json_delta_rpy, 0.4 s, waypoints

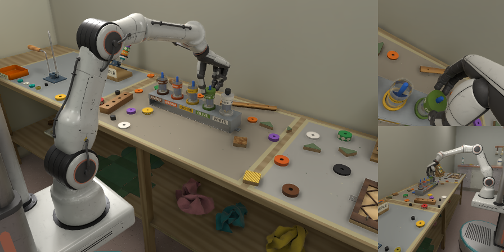R 756 74 959, 1 0 -100, 100 -8 1, 48, tips 21 29 177, 34 99 178, 9 98 178, -14 61 80, -31 60 73. Base. Camera -250 -747 1518, 63 59 -50, 69 -73 1

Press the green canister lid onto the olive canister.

{"arm": {"position": {"x": 0.0, "y": -0.5, "z": -1.3}, "grip": 0.44, "thumb": {"thumb_x": 0.2, "thumb_y": -4.5, "thumb_z": -0.1}, "index": {"index_x": 0.0, "index_y": 7.6, "index_z": 0.0}, "middle": {"middle_x": 0.0, "middle_y": 8.5, "middle_z": 0.0}, "ring": {"ring_x": 0.0, "ring_y": -2.0, "ring_z": 5.5}, "little": {"little_x": 0.5, "little_y": -2.5, "little_z": 3.5}}, "base": {"forward": -0.1, "left": 0.1, "turn_left": 0.0}}
